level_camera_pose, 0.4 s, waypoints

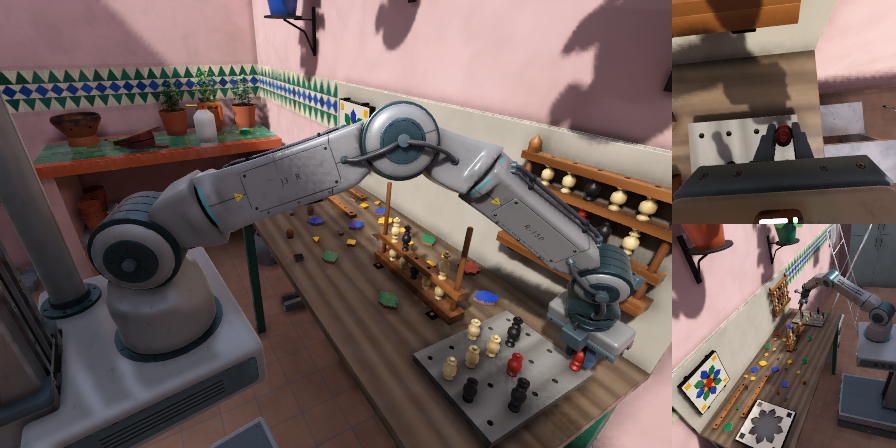R 452 507 436, 30 94 16, 46 0 -89, 21. Base. Camera 564, 0 48 88, 100 -1 0
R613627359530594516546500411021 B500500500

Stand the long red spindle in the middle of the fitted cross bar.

R605614361530594516546500411000
